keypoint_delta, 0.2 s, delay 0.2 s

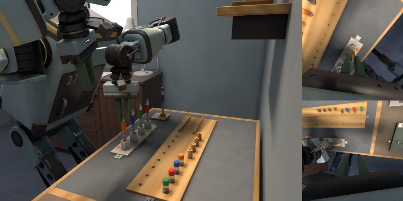R -160 132 593, 10 97 22, -16 24 -96, 26. L -102 293 761, 0 100 0, -100 0 9, 13. Base. Camera 414, -1 30 96, 100 2 0

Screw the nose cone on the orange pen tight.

R500500500 L500500500517500509483500490
